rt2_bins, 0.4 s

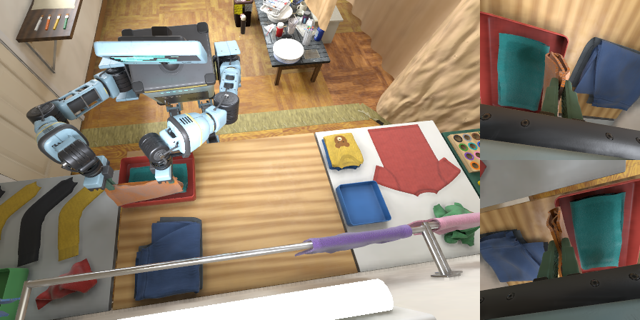R 579 -279 1014, 12 0 -99, -99 4 -12, 8. L 589 -57 1013, 11 -1 -99, 99 -3 11, 7. Base. Camera 941 131 1835, -42 9 -90, 18 98 2

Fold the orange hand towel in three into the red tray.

0 127 128 96 128 127 127 245 127 128 96 128 127 126 241 128 128 128
